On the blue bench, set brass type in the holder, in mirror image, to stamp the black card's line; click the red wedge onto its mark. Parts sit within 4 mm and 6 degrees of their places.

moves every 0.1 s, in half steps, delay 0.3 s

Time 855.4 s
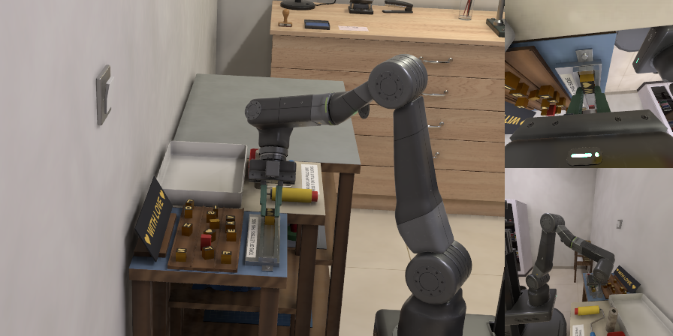C522 R520714697498581442600500496021e582621676

hold
hold
R503488499
R503476499502502501500
R501464498502504501500
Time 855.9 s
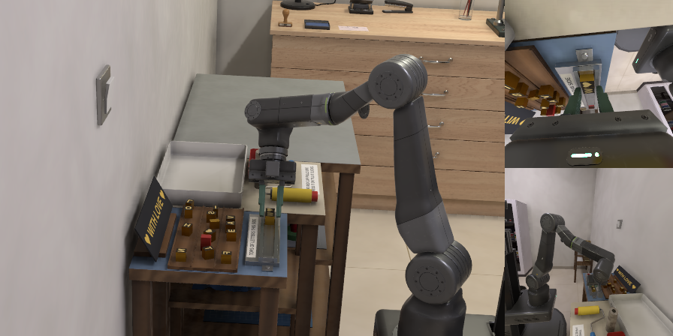C522 R520714697498581442600500497028e582621676

R496460499500508500500
R491466501500522500500
R484478503500538500500
R477490504500558500500
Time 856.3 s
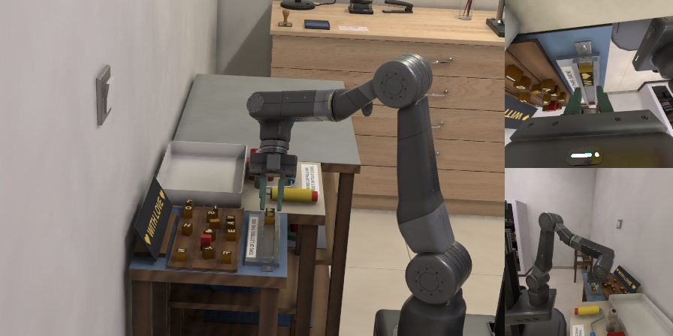C522 R519707697496582442600500493028e585620674

R467496507500574500500
R465498508500584500500
R462498509502588501500
R462500511502590501500
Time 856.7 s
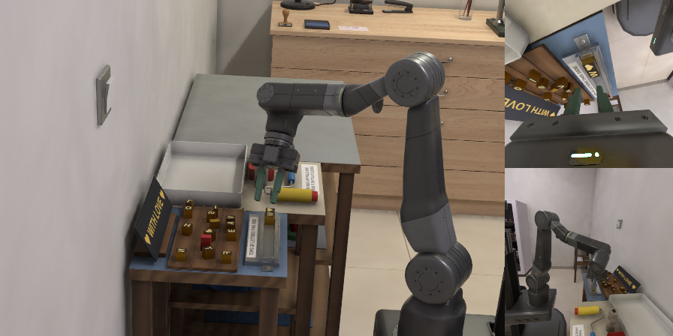C522 R514704698474582448589500455028e592618671

R463500512500592500500
R467500513500588500500
R470498512503582499500
R472498511503576499500
